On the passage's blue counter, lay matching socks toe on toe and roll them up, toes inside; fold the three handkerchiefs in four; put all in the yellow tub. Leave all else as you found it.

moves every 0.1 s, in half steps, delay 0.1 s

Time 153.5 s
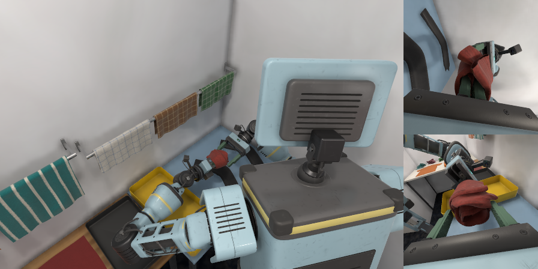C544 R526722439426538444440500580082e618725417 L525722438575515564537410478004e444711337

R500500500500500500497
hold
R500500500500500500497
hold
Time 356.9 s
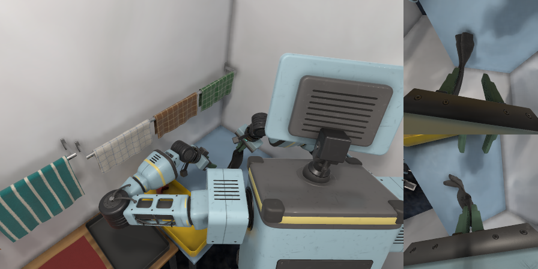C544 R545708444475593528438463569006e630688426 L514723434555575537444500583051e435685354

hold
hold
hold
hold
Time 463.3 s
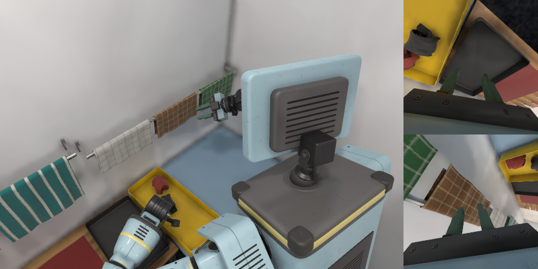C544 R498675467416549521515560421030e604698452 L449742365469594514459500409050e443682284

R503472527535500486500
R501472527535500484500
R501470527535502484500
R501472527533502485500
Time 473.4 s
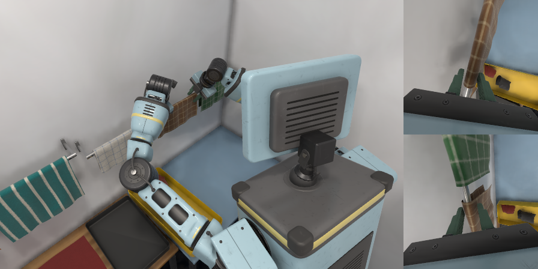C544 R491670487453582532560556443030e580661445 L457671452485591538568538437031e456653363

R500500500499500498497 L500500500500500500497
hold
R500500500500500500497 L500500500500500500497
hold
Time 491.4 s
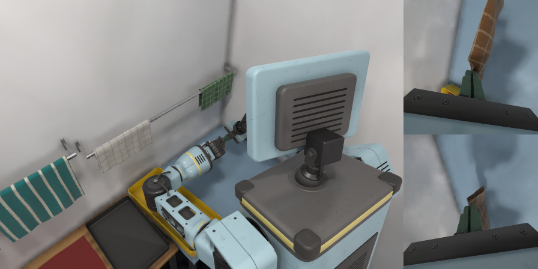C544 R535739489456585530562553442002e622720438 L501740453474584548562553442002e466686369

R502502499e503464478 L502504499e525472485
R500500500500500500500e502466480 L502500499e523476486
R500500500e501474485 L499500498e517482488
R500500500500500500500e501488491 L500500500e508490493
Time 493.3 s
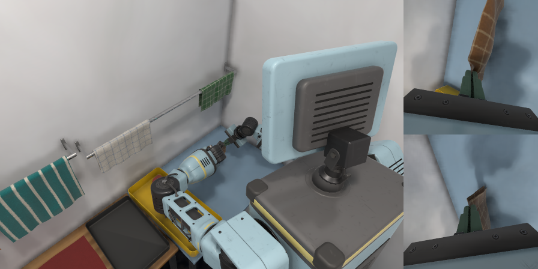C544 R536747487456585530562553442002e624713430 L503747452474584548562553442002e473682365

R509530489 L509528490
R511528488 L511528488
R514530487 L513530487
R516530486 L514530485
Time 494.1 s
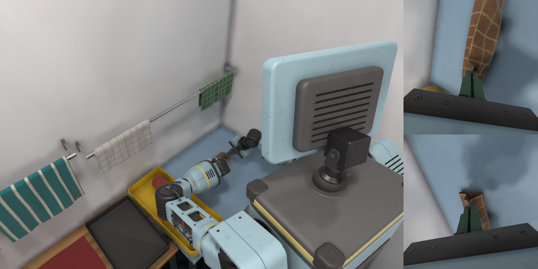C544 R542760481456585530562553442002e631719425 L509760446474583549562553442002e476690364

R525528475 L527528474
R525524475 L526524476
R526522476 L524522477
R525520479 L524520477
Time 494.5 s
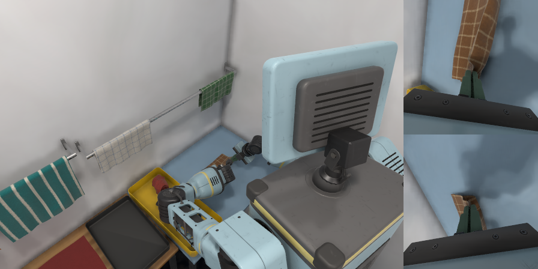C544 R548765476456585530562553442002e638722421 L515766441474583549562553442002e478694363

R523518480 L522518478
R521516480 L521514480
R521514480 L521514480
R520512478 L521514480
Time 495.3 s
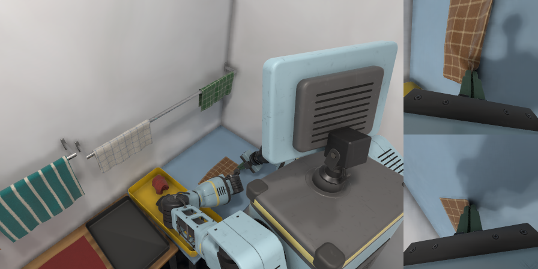C544 R557772467456585530562553442002e649725415 L524772432474584548562553442002e481700361

R511504490 L511502490
hold
hold
hold
R502502499 L497500499
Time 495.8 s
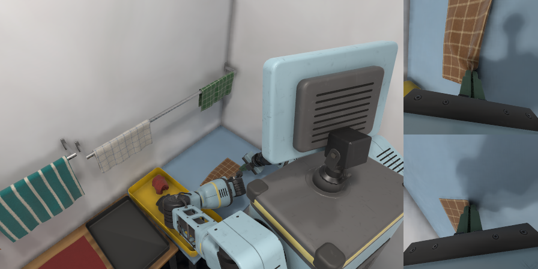C544 R559772466456585530562553442002e652725413 L526773430474584548562553442002e482701361

R503502501
L497500497
R505502503 L497500497
R506502504 L497500497
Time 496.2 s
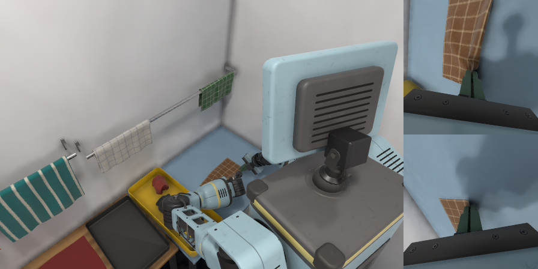C544 R559772466455584529562553442002e652725413 L525773429474584548562553442002e481701361

L497500497
hold
hold
hold
R500502506502500499510 L497498505500500500510
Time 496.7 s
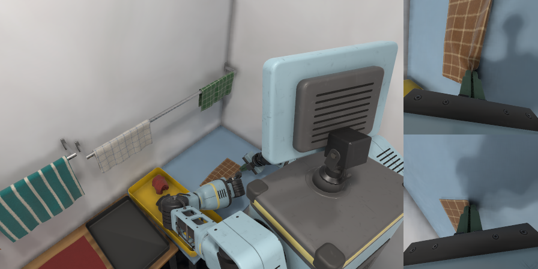C544 R559772466455585529562553442002e652725413 L525773429474584548562553442002e480701360

R497500510502500499514e491504499 L494496506500500500514
R500502506 L494496506
R504502505 L498498501
R505500503 L502496499
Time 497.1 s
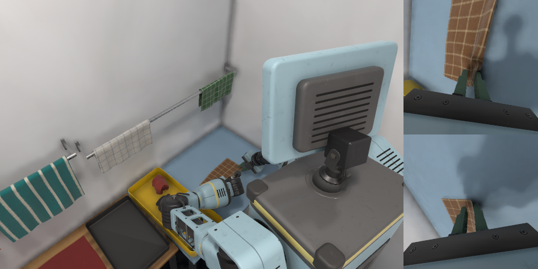C544 R558771466455584530562553442015e651725413 L524772430474583549562553442016e480700360

R508496499499502498503 L505494496
R511492494 L508490493
R511490490 L509490489500500500504
R509488489 L511490488
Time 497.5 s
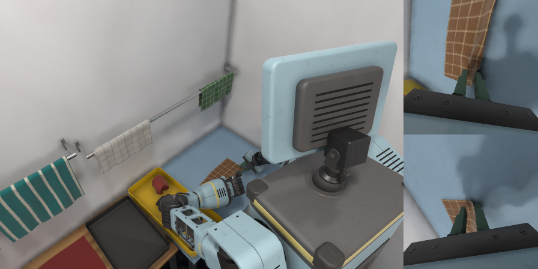C544 R560770466456585529562553442018e652725413 L525771429474584548562553442016e480700360

R509488490500500500504 L509488489500500500504
R508478493 L508482493
R507472496500500500503 L507476496500500500503
R503470497 L507470496
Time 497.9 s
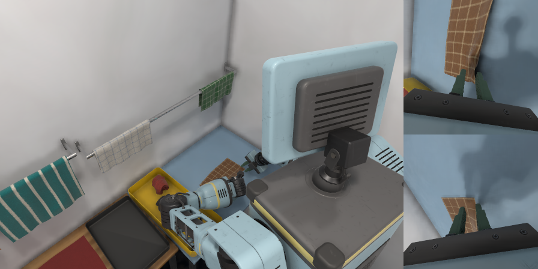C544 R562767464456585530562553442022e655724413 L527768427474583549562553442023e479700360

R503474497 L503470495
R501484497 L501482497
R500494500
hold
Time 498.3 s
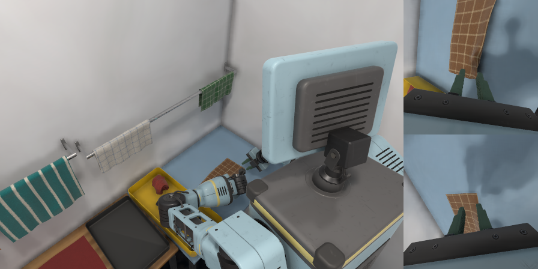C544 R563762463456585530562553442025e656723414 L527762426474583549562553442026e478698360

hold
R500500500494512502500 L499490498501488491500e497496499
R498500501491524503503 L499480496502476482503e494498494
R498500501489528504500 L499474496503470478500
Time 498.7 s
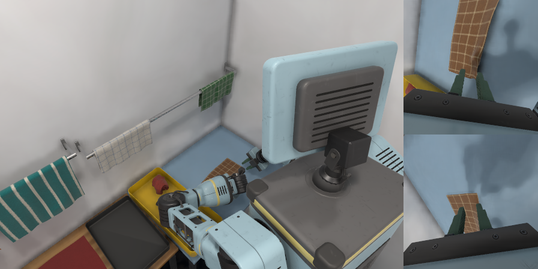C544 R563762463457585530558552437025e656724414 L528761426475584548567551446026e478698360

R498502501487528504500 L497478492503470478504
R499500503487528504500 L496476493505470477500
R497500503487528504500 L493478492505470477500
R497500503489530504500 L490478491503472478500
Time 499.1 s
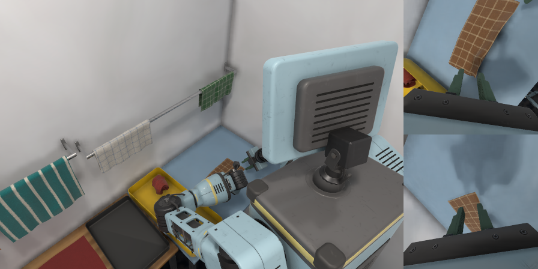C544 R562762464460586530541547422028e652726411 L527756424479587545585539465030e476699357

R497500503489530504500 L490478489503472478500
R495500504489528504500 L489478487503470478500
R493500504487528504503e472514486 L489480485505470477504
R494500506487528504500 L486480484505472477500
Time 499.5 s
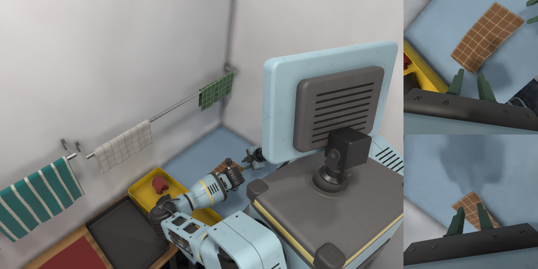C544 R561762464463588531521540411028e647728409 L525751422484589543596524486030e472701352

R494502506487528504500 L484480484504472480500e481502475
R492498509489528506500 L483478482504472480500
R492500509489530504500 L483480480503470478500
R492500509489530504500 L480482479503470478500
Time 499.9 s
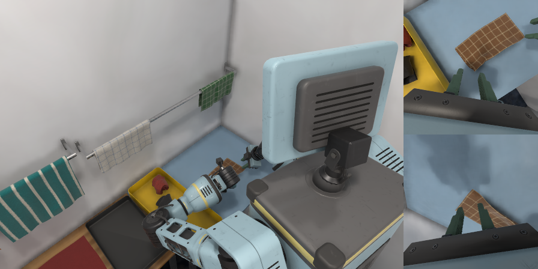C544 R560762466466589530500532405031e641730407 L521746418489589543599508507034e468702346

R489498510487528504500 L478482478505472477504
R489500512487528504500 L477484476505472477500
R489500510489528504503 L475484477503470478503
R489500512489528504500 L475484477503470478500
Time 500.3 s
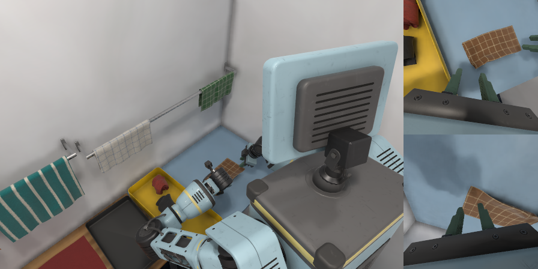C544 R558762468469591528481523404031e634731407 L517743414494589545596493526038e464704337

R488498515489528504500 L475486475503472478500
R486500513487528504500 L473486471503472478500
R486500515487530504500 L471486470505470477503
R484500516489530504500 L469488470505470477500e477492444
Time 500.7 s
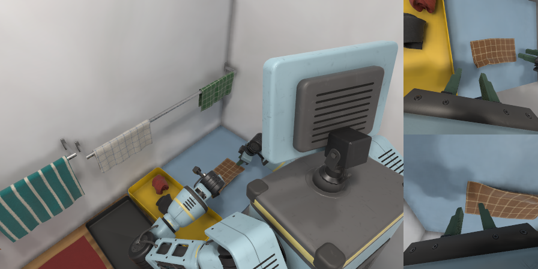C544 R555762471472593525458512410034e627731407 L511739407500589546584475548043e461705327

R482500517489528504500 L469490470503472478500
R483500518489528504500 L468490469503472478500
R483498518489526504500 L469490470504474480500
R489500512492516503500 L479494482502484489500
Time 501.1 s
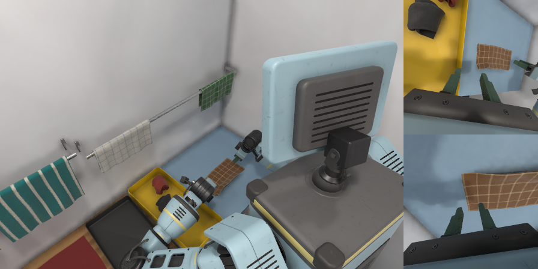C544 R552762475474594523440502420034e619729408 L504737401504587550567461563043e456703315

L494498494501494496500
hold
hold
R499510496496502495497
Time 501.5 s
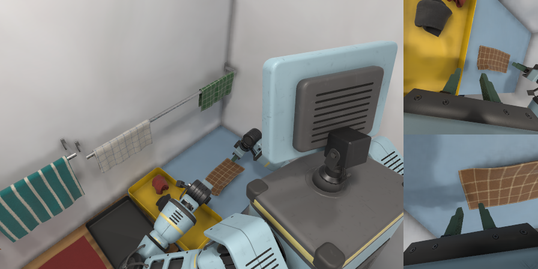C544 R551762476474594522436500423034e616728409 L502736399505586550562458566043e455702310

R495522491492504490500
R492526490490504489500
R493524492490504489497
R496520495490504489500
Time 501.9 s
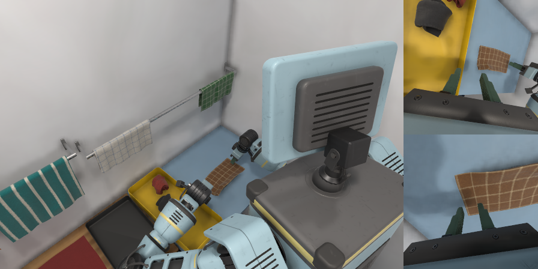C544 R550766474480596517435500424031e613727410 L502736399505586550562458566043e455702310

R499518496492502488500
R499514498496502493500
R499514498
R500514500
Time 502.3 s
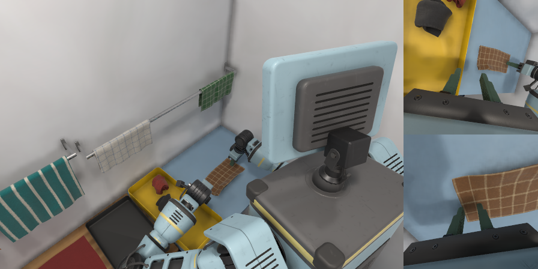C544 R549770473487598512433500426028e610725412 L502736399505586550562458566043e455702310

R500514500500500500497
R500512500
R500510500
R500506500
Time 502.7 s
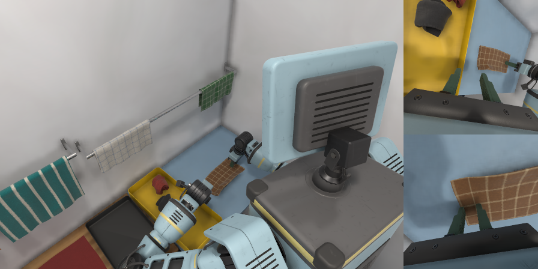C544 R549773473487598512433500426025e609725411 L502736399505586550562458566043e455702310

R500506500
hold
hold
hold
R499504498500500500496
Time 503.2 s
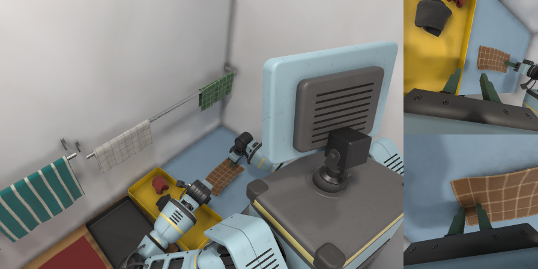C544 R549773473487598512433500426025e609725411 L502736399505586550562458566043e455702310

hold
R497504497498500501496
R496504495
R496504493500498500496
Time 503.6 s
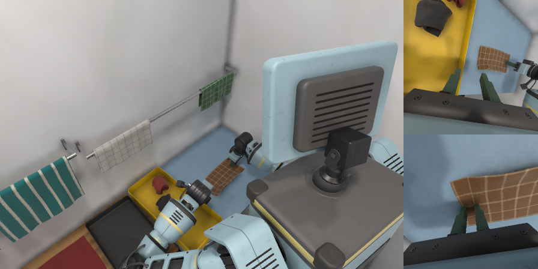C544 R549773473487598512433500426018e609725411 L502736399505586550562458566043e455702310

R496504495
R496504495500500500496
R496504495
R496504493498500501497
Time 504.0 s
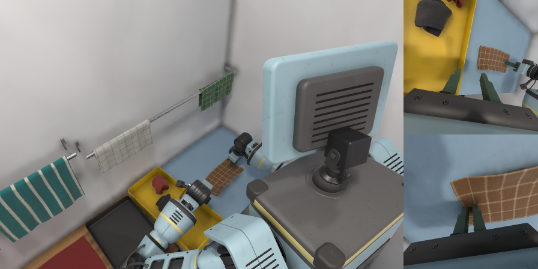C544 R548773472487598512433501426011e609725411 L502736399505586550562458566043e455702310

hold
R496504495500500500497
hold
hold
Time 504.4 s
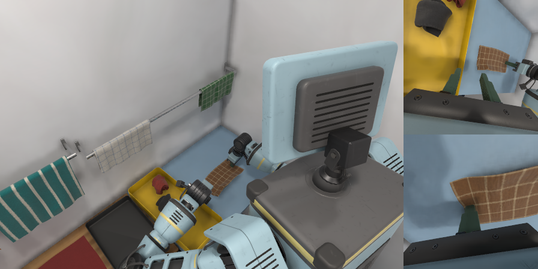C544 R548773472487598512433500426000e609725410 L502736399505586550562458566043e455702310

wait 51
R496496495
R496488493
R493482492
R493480492
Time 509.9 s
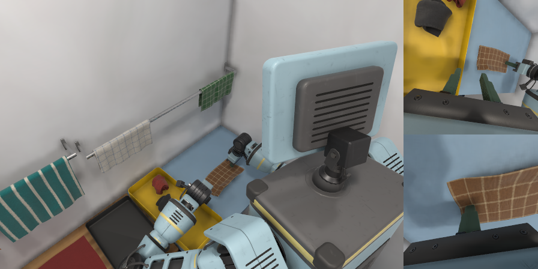C544 R547772471487598512433500426000e609726410 L502736399505586550562458566043e455702310

R490478491
R490478491
R494486494
hold
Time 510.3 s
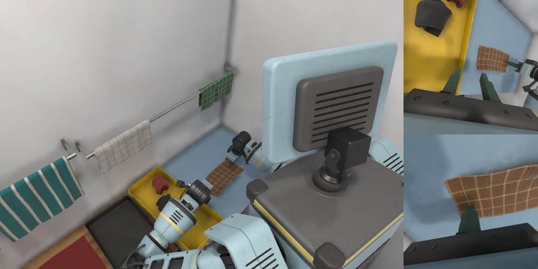C544 R545768469487598512433500426000e607725410 L502736399505586550562458566043e455702310

R502500499
hold
R500498500 L500502500
R499496503 L499510498e509522497
R499496503e497518503 L501522497497500499500e517548494
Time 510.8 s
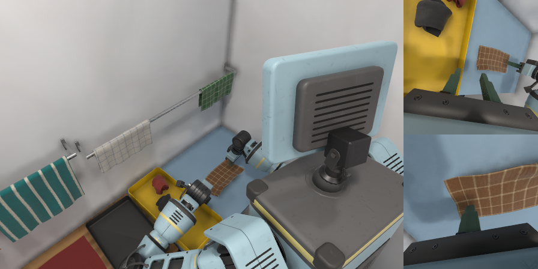C544 R545766469487598512433500426000e607725410 L502736399505586550562458566043e455702310

Re497534505 L503532497e522568497
Re495542510 L500532500e521574499
Re496546512 L500532500e522578501
R498496501e494544513 L499530503e522574503
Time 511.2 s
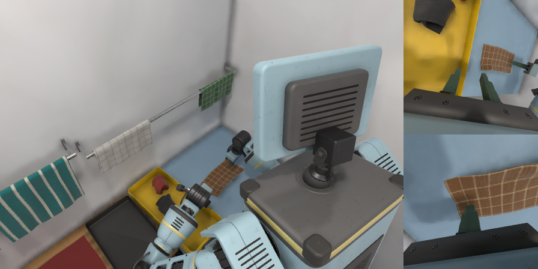C544 R545767469487599511433500426000e607731411 L502744399506587549562458567043e459715309

R500498500e493538511 L499524503e522568503
R500500500e494530508 L499516503503500501500e524558502
R500502500e496520506 L499508503e524546502
L499500503503498501500e523528501
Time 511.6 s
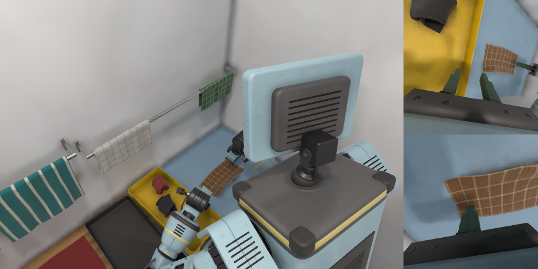C544 R545767469487598512433500426000e605740413 L502748399505587550562458566043e464730310

Le515512499
L500500500500500500500
L500504500
hold
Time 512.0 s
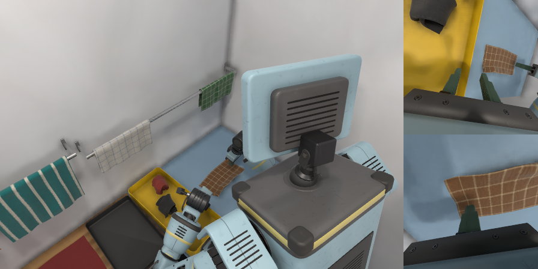C544 R545767469487598512433500426000e605741413 L502748399505586550562458566043e467734310

R500502500
Le473478503
Le451456506
Le446446508
Le451448510
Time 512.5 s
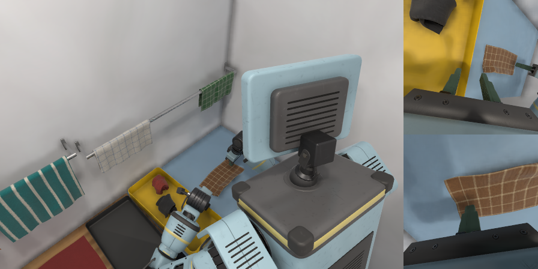C544 R545767469487598512433500426000e605741413 L502748399505586550562458566043e462729311

Le455448511
Le460448512
L499500498e464448512
Le467450513
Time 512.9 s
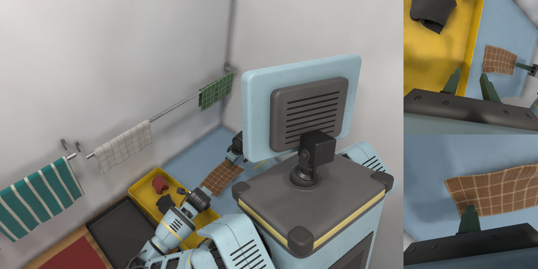C544 R545767469487598512433500426000e605741413 L502748399505586551562458566043e453718313

Le472450516
L500500500e474450517
Le477450518
Le480456517
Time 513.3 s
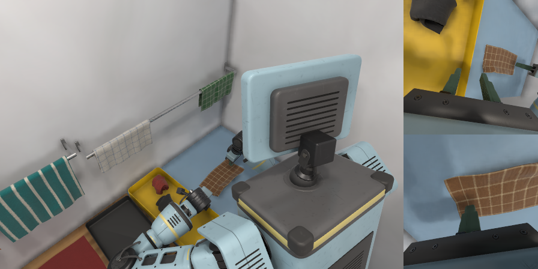C544 R545767469487598512433500426000e605741413 L502748399505586551562458566043e446707316

hold
hold
hold
R500500500500498500506
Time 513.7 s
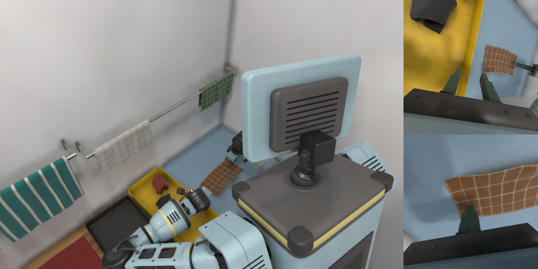C544 R545767469487598512433500426000e605741413 L502748399505586551562457566043e444702319

R501494504509494501500 L500496500498500501500
R501488510520490502506 L499492503
R503484514523486501500 L501490504496500501500
R501480515523486501503 L501492504
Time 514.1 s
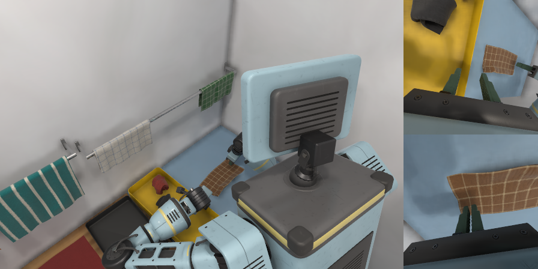C544 R545765470486597520437507423006e607741413 L502747400505587550562458567043e443701319

R501478516524486502500 L502492506498500501500
R501478516524486502500 L502492506496500501500
R501476516523486501500 L503492508
R499474517523486501505 L503494509498500501500
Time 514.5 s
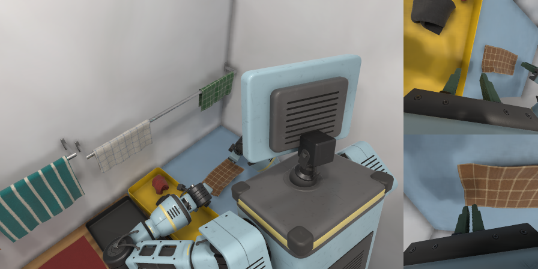C544 R546760474482592535445521419007e612742414 L503745401504588548562460568043e444701322

R500472519524488502500 L503498509496500501500
R498470520524486502500 L505498509496500501503
R498468520523486501500 L506496511
R498466520523486501505 L506496511498500501500
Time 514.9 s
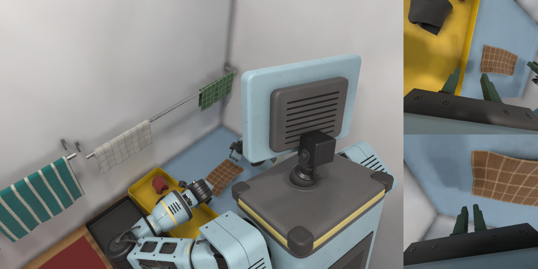C544 R545754478477584549454535419012e617743416 L503744403503589546562462568046e444701326

R499466522524488502500 L506498511496500501500
R499466522524486502500 L504500513e503494520
R501466521524486502500 L504500513498500501500
R499464522523486501504 L506498513496500501500
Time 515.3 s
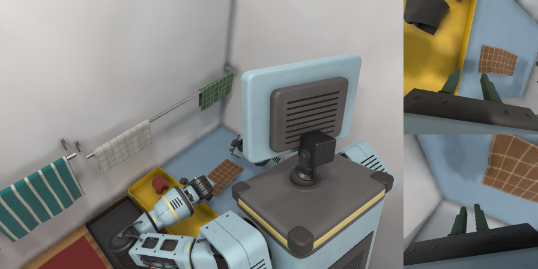C544 R545746482471574561461549422017e622742418 L504744405503590544563464569046e445701330

R498462524520488495500 L506500513
R498456526516490490500 L507498515498500501500
R498454526513492487500 L507500515496500499500
R496450527512492485500 L507502515492500501500
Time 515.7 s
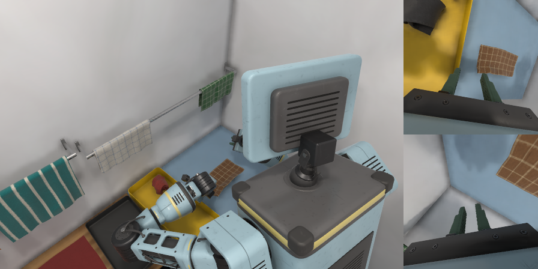C544 R545737487469566568470561427021e624739422 L506744408503591542563466570046e446701334

R495446529514490485500 L508502516492502503500
R496444531514490487503 L510504518492502503500
R496442531513492487500 L511506520492500503500
R494438532513492487500 L512506523492498503500
